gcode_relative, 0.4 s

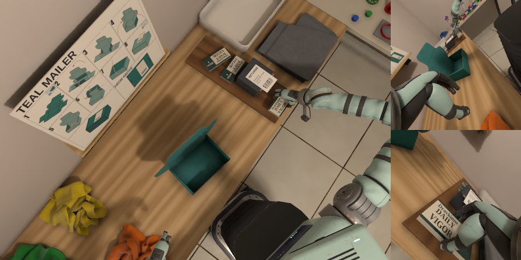R 461 -428 65, 0 0 -100, 98 21 0, 53, tips 13 5 105, 18 71 106, 4 71 105. L 360 298 193, 0 2 -100, -51 86 2, 39, tips 13 -13 105, 17 -65 106, 4 -65 105. Base. Camera 429 102 1197, 16 -15 -98, -66 -75 0

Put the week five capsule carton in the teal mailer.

T1 G91 G1 X-11.0 Y70.9 Z42.4 A0.0 B0.2 C-0.3 S38.3
T2 G91 G1 X-0.1 Y0.5 Z-0.1
